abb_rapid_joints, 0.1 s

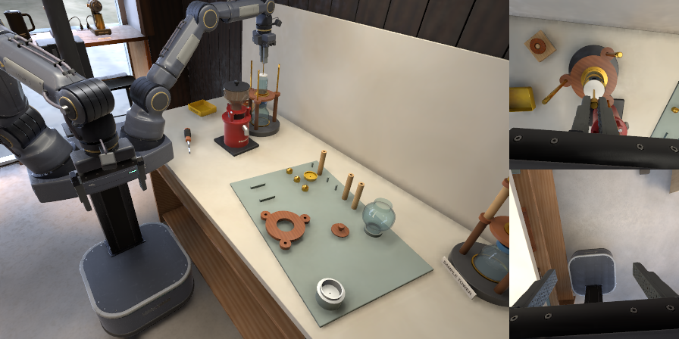R joints -33 38 -14 75 -10 76 25, 511 -57 318, 0 0 -100, 0 -100 0, 110. L joints 101 27 6 41 0 89 -7, -5 771 351, 0 6 -100, 100 0 0, 11. Torso joints 578. Base. Camera 1094 -131 781, -62 50 -60, 60 80 4
T_ROB_R: MoveAbsJ [-32.9,38.1,-13.7,74.6,-10.5,75.9,24.8], vmax, fine, tool0;
T_ROB_R: g_MoveTo 110.0;
T_ROB_L: MoveAbsJ [101.4,26.6,5.9,41.2,0.1,88.6,-6.7], vmax, fine, tool0;
T_ROB_L: g_MoveTo 10.6;
Set_torso [578.2];
Set_base [0.0,0.0,0.0];

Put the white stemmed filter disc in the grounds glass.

T_ROB_L: MoveAbsJ [101.3,26.4,5.9,43.0,0.1,87.1,-6.7], vmax, fine, tool0;
T_ROB_L: g_MoveTo 0.0;
Set_base [-0.1,0.0,0.0];
